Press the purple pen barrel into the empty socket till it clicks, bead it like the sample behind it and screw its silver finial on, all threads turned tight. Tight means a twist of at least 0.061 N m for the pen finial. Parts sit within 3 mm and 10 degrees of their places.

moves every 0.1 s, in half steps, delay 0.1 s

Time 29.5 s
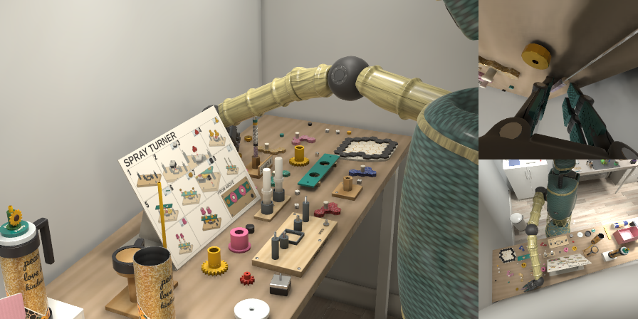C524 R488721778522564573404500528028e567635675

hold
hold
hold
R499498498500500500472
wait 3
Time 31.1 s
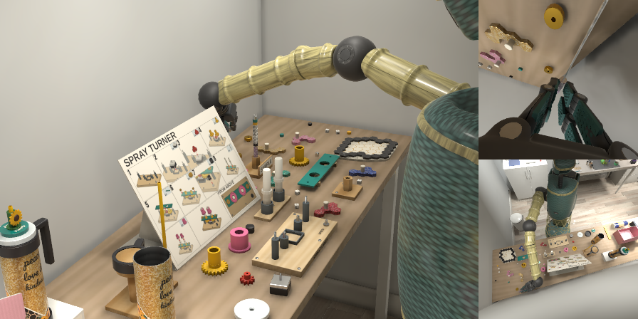C524 R487699777522564573404500528012e570621675

R519394489501508509500e527416491
R537414473501514521500e544398495
R554440458499522533500e566388497
R573470446498530543500
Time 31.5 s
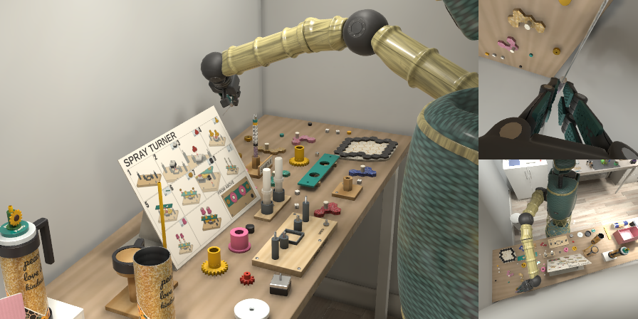C524 R492678774520565573406492534012e577602673

R585490439497534549500
R591500433496536551500
R591502433494538553500
R591502433494538553500e592418486
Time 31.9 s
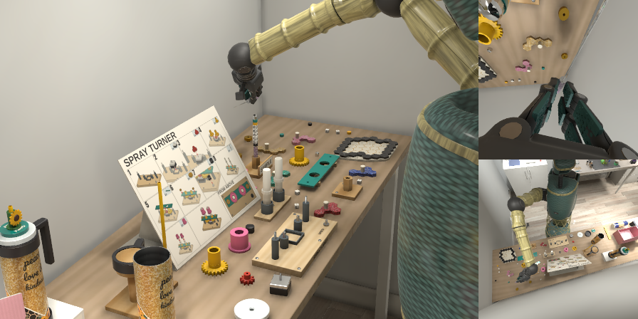C524 R508674762512571569424462553012e596579673

R591502433495538550500
R590500432493540551500
R591502433493540551500
R592502435491540550500
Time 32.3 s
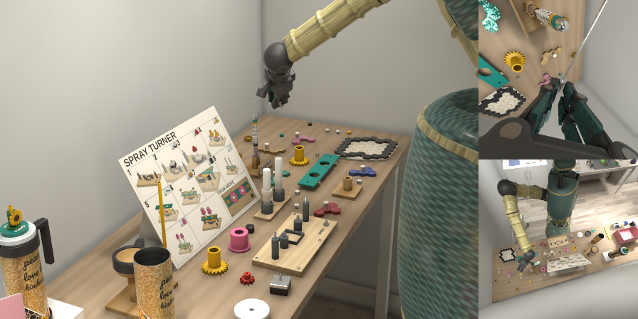C524 R528674747502576565461441571012e616562669

R591502433490540548500
R591502433490540548500
R591502433487540548500
R591502433485540549500
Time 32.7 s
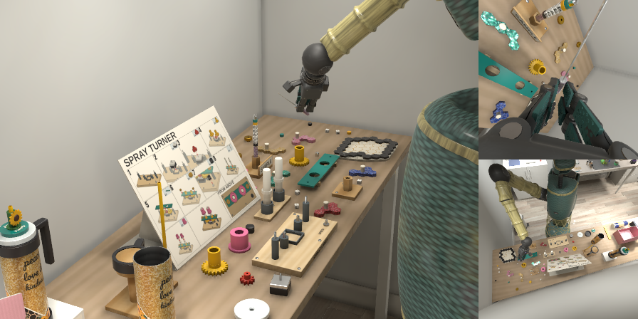C524 R547674733491578562506439579012e637551664

R592502435484540547500e620484490
R589502434483540545500e630498494
R589500434481540546500e645514501
R590502436481540546500e659532504
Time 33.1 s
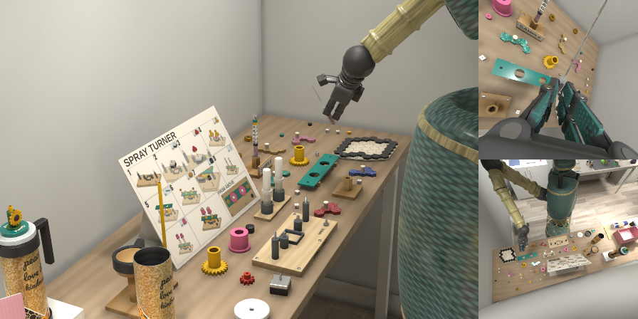C524 R566674719480580557548457577012e663547662

R588504437483540545500
R580522442485536542500
R566542451486530534500
R544570469490520522500
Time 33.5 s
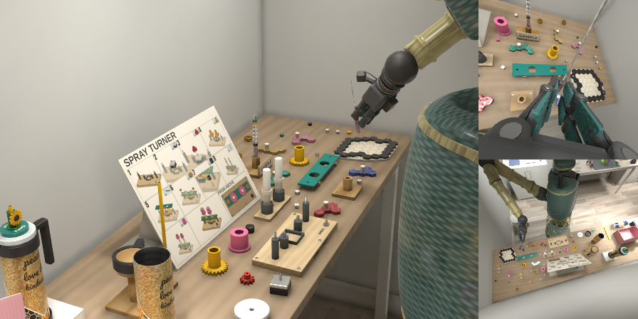C524 R585675706469578555577487562012e697558664

R523584484494512513500
R508572493
R502546496
R501522497
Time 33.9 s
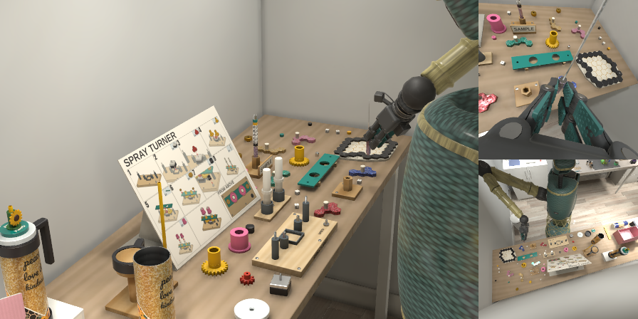C524 R591691701465577554584500554012e707575675

R499510498
hold
hold
hold
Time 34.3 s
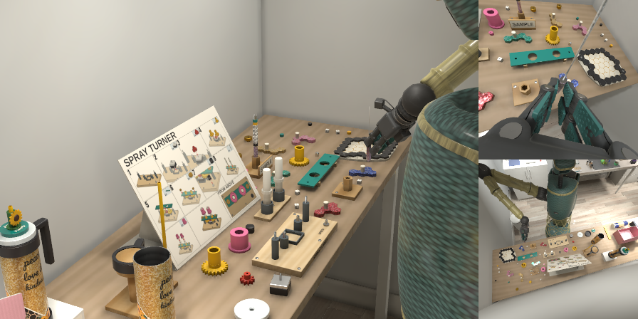C524 R592694701465577554584500554012e707577677

hold
hold
R483502487
R463504473499500503500
R449504466
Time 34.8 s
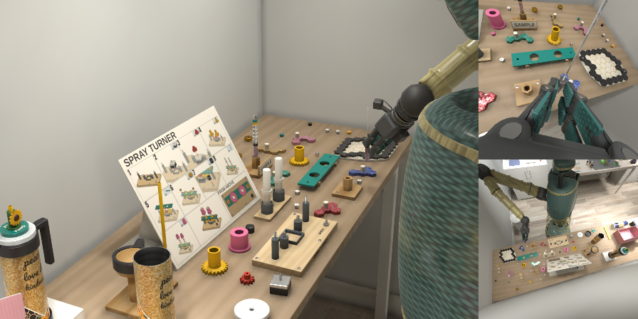C524 R589694699465577554584500554012e705577678

R447506462498500504500
R448506461
R456508466499498503500
R470516478
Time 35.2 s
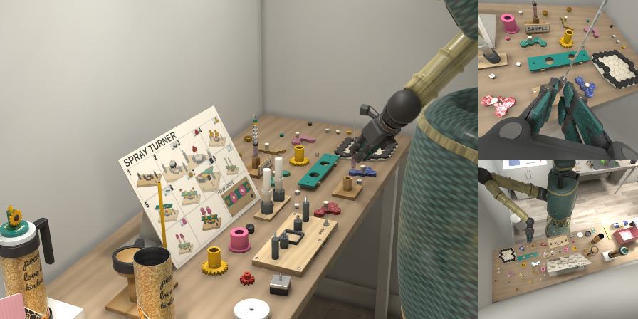C524 R578695692464576553584502554012e691576683

R487522489
R495524496498500501500
R499520498
R500518500
